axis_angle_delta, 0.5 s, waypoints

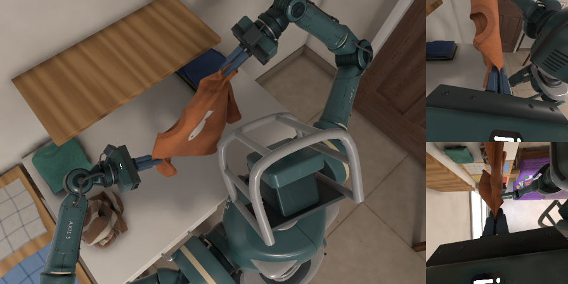R 343 -128 1281, 8 89 -44, -98 -1 -19, 4. L 349 118 1095, -21 -89 -39, -96 26 -8, 2. Base. Camera 4 227 1891, 32 -30 -90, -67 -74 1

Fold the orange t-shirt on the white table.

right position: 0.0 -3.6 -6.6; rotation: 0.78 0.60 0.20 2.2; gripper: 0.6
left position: -0.6 3.0 7.1; rotation: 0.64 -0.37 0.67 11.3; gripper: 0.0
base: 0.0 0.0 0.0
